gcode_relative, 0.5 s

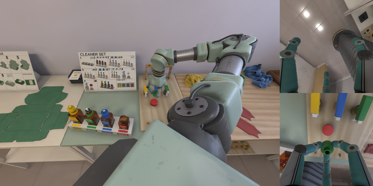R 281 -493 148, -1 0 -100, -95 -31 1, 28, tips 0 -20 146, 21 12 146, -19 12 146. L 304 429 349, 0 0 -100, 50 -87 0, 142, tips 0 82 147, 71 -41 147, -71 -41 147. Base. Head -52 47. Camera 72 -63 658, 42 -53 -74, -79 -61 0

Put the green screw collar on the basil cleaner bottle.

T1 G91 G1 X68.3 Y107.9 Z30.3 A-0.1 B-0.4 C54.8 S13.8
